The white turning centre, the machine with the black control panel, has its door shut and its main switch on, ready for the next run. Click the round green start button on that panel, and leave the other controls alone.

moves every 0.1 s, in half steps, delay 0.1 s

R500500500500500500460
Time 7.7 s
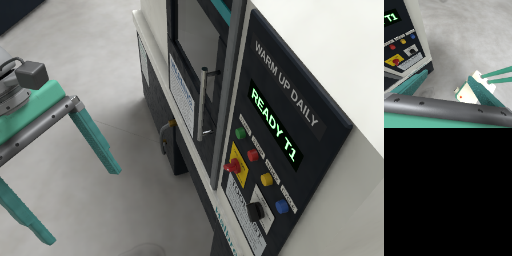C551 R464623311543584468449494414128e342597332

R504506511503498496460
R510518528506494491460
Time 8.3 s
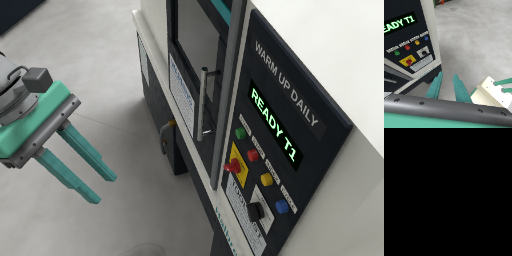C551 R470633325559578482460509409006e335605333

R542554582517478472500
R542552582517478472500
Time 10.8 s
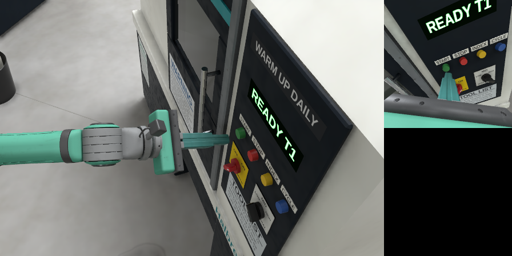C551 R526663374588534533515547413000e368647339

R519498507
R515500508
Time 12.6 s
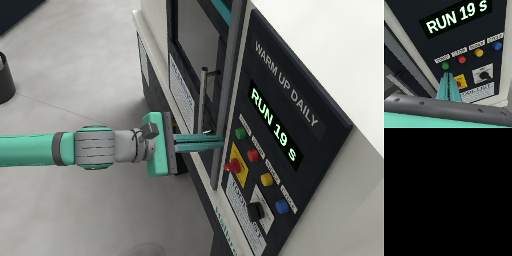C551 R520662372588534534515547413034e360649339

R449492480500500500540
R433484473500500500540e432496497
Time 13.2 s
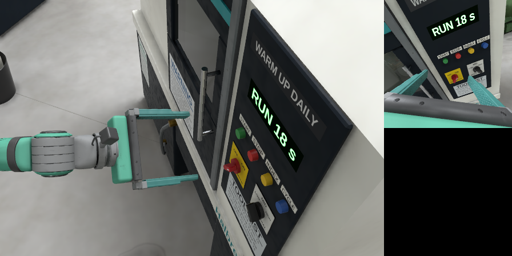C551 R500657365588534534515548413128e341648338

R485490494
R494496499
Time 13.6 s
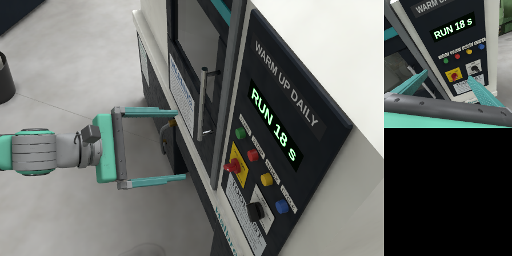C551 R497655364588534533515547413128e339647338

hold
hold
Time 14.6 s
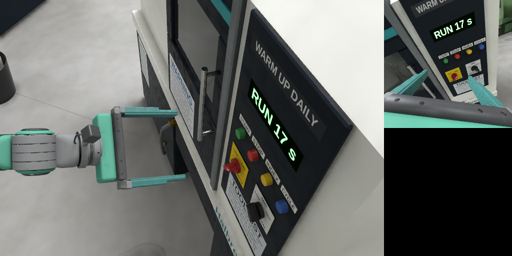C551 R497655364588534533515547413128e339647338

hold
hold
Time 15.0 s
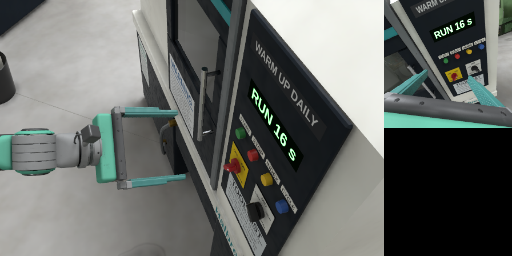C551 R497655364588534533515547413128e339647338

done
